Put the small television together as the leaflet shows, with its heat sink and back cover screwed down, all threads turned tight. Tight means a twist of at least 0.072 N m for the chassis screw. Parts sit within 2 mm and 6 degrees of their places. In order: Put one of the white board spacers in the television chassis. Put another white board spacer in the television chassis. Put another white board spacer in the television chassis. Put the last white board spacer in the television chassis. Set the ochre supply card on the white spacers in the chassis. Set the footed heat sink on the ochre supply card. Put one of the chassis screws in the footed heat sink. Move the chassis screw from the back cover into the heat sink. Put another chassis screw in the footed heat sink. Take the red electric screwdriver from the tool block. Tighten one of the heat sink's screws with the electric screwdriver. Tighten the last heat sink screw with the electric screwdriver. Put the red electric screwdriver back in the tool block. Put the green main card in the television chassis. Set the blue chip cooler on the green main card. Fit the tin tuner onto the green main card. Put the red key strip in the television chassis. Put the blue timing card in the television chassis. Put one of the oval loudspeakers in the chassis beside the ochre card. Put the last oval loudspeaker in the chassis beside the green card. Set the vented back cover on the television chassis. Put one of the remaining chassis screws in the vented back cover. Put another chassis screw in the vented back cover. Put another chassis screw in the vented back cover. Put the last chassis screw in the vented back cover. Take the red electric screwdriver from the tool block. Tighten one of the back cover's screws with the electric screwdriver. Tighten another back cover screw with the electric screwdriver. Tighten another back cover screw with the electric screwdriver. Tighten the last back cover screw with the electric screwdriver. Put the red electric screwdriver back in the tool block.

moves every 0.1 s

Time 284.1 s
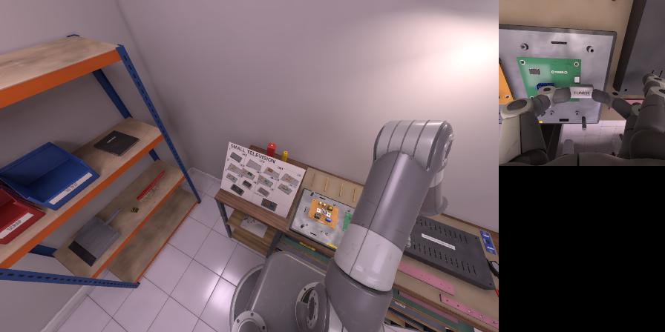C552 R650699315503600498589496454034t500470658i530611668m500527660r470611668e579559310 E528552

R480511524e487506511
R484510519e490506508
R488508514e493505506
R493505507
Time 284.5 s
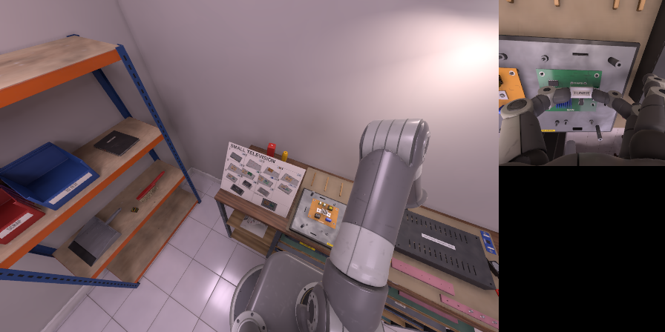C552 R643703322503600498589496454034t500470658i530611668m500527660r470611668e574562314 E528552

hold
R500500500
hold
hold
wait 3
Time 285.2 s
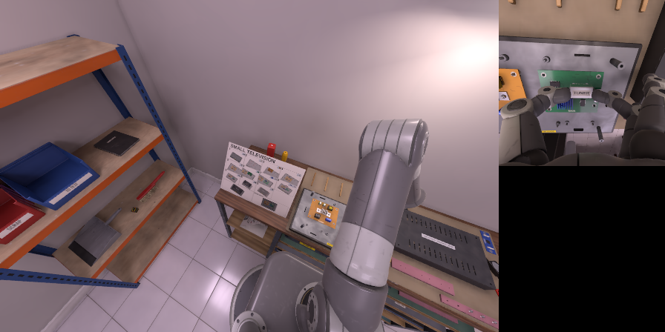C552 R643703322503600498589496454034t500470658i530611668m500527660r470611668e574562314 E528552

R500501501500500499500
R499503501500499498500
R498504501499499498500
R499505500
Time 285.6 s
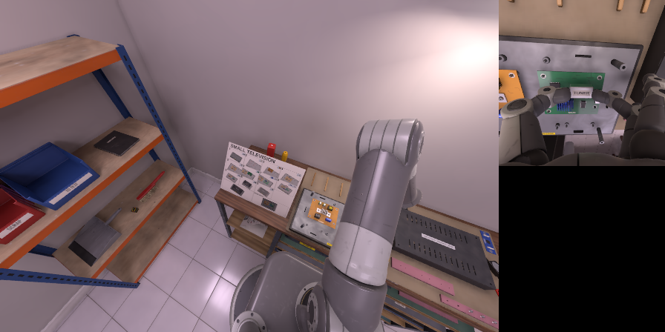C552 R643705323505600497589494455034t500470658i530611668m500527660r470611668e573562315 E528552

R500504500
R500503500
hold
hold
hold
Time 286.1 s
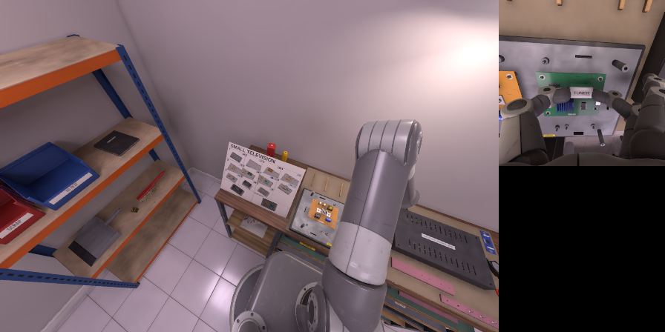C552 R642706323505600497589494455034t500470658i530611668m500527660r470611668e573563316 E528552

hold
R500502500
R500503500
R500505500
R500505499
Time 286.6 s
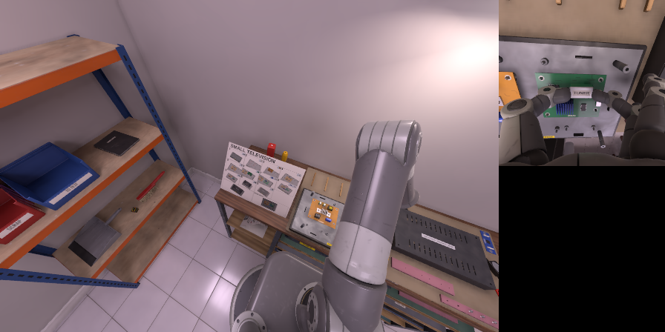C552 R642707323505600497589494455034t500470658i530611668m500527660r470611668e574564316 E528552

R500505499
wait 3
Rt500501500m500497499
Rt500501500m500499500
Rt500499500m500501500
Rt500497500m500503500
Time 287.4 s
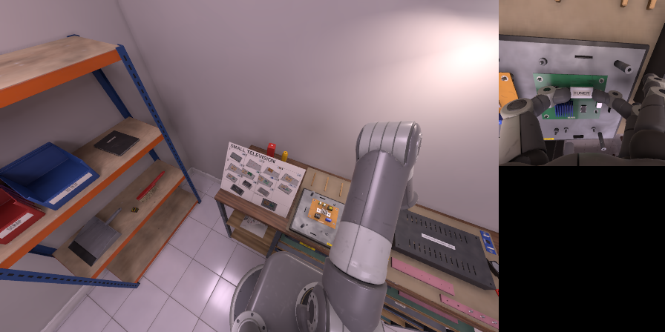C552 R642708323505600497589494455034t500469658i530611668m500527660r470611668e574565316 E528552

Rt500495500m500504500
Rt500494500i500502499m500507500r500502499
Rt500496500i500508495m500505500r500508494
Ri500510492r500510492
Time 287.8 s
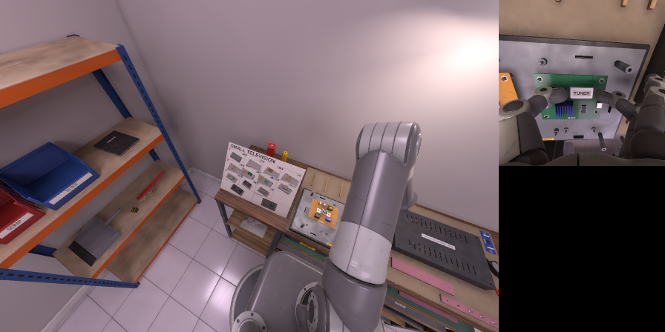C552 R642709323505600497589494455046t500464657i530615665m500533660r470615665e574565316 E528552

Ri500509492r500510492
Ri500507494r500507494
Ri500505496r500505496
hold
Ri500501499
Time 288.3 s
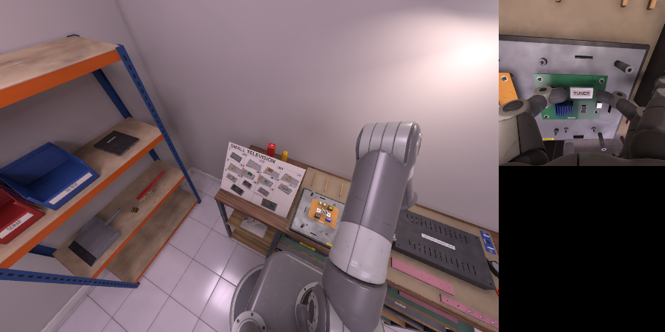C552 R642709323505600497589494455047t500464657i530624657m500534661r470624657e574565316 E528552

R500497500
R500486500
R500474499
R500463497
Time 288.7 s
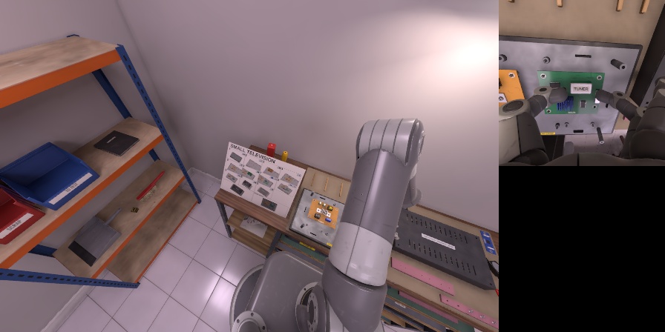C552 R642703323506600498589494455047t500464657i530624657m500534660r470625657e572561314 E528552

R500456496
R500449495500500501500
R499445495
R499443494500500502500
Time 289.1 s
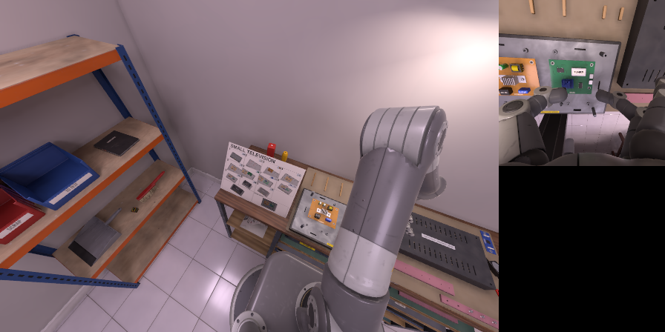C552 R642681321505600499589494455047t500464657i530624657m500534661r470625657e564548305 E528552

R500443493e484476476
R500443493500500502500
R499443493
R499444489500500502500
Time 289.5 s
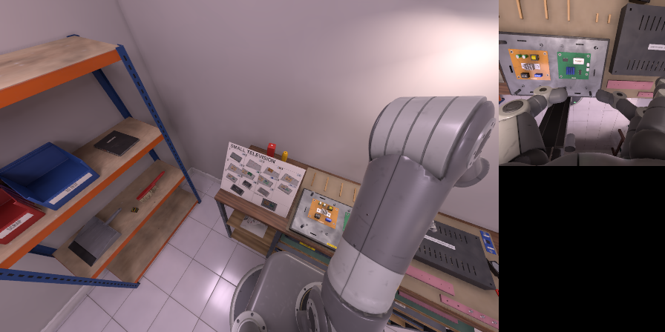C552 R642655318504600500589497455047t500464657i530624657m500534660r470625657e557537292 E528552

R499447482
R498457471499500502500
R497469462499500502500
R496486458500500502500
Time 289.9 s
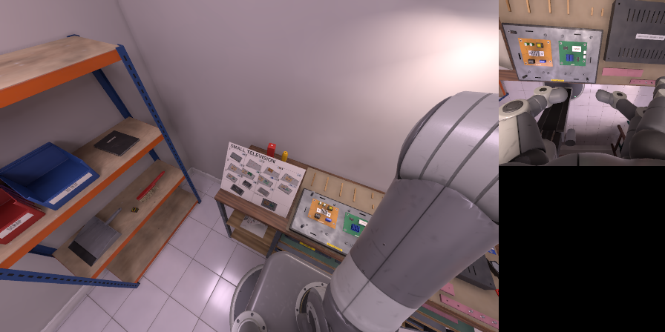C552 R641636306502600500589498454047t500464657i530624657m500534661r470625657e554528275 E528552

R496500459
R497508464
R497509474499500501500
R498506487
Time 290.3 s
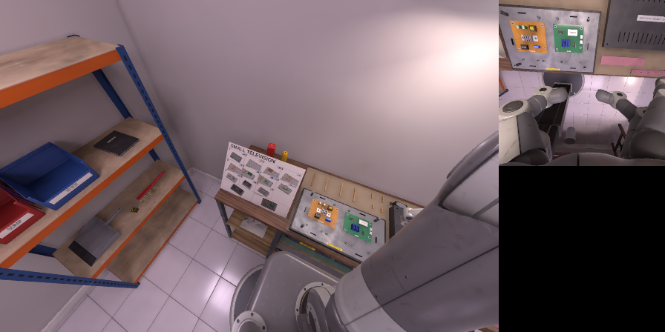C552 R639638291500600501589500454047t500464657i530624657m500534661r470625657e554524264 E528552

hold
R500500500
hold
B500500499
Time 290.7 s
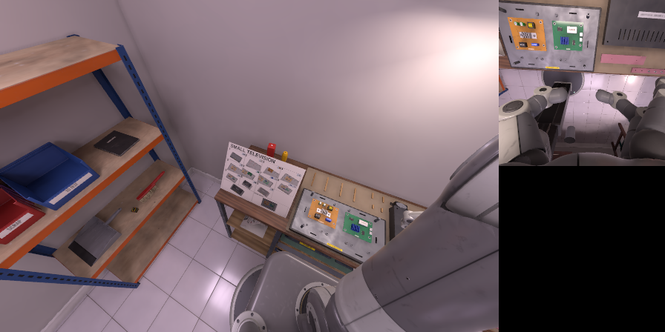C552 R639639290500600500589500454047t500464657i530624657m500534661r470625657e555524264 E528552

B499500495
B498500489
B497500481
B496500474
